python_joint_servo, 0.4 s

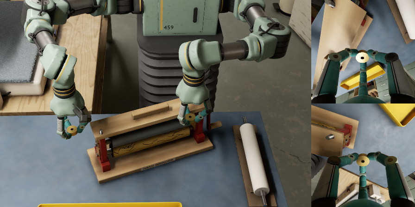R joints 114 44 -113 75 -107 107 -104, 570 -355 188, 0 0 -100, 11 -99 0, 25, tips 0 -20 146, 18 10 145, -18 10 146. L joints 100 9 -85 76 -125 123 105, 534 -1 193, -1 0 -100, 18 98 0, 24, tips 0 19 146, 19 -11 146, -17 -9 146. Torso joints 398. Base. Camera 1487 -144 1148, -73 3 -68, 3 100 1
right.servo_j([1.987, 0.774, -1.974, 1.301, -1.860, 1.875, -1.812])
right.gripper.move(0.025)
right.move_thumb(0.000, -0.020, 0.146)
right.move_index(0.018, 0.010, 0.145)
right.move_middle(-0.018, 0.010, 0.146)
left.servo_j([1.737, 0.157, -1.475, 1.332, -2.180, 2.146, 1.840])
left.gripper.move(0.024)
left.move_thumb(0.000, 0.019, 0.146)
left.move_index(0.019, -0.011, 0.146)
left.move_middle(-0.017, -0.009, 0.146)
torso.move(0.398)
base.move(0.000, 0.000, 0.000)

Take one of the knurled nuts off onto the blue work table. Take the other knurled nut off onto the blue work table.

right.servo_j([1.852, 0.891, -1.931, 1.242, -1.929, 1.806, -1.044])
right.gripper.move(0.010)
right.move_thumb(0.000, -0.009, 0.141)
right.move_index(0.006, 0.002, 0.139)
right.move_middle(-0.005, 0.000, 0.139)
left.servo_j([1.595, 0.061, -1.563, 1.068, -2.183, 1.933, 1.464])
left.gripper.move(0.010)
left.move_thumb(0.000, 0.009, 0.141)
left.move_index(0.004, -0.003, 0.138)
left.move_middle(-0.002, -0.003, 0.138)
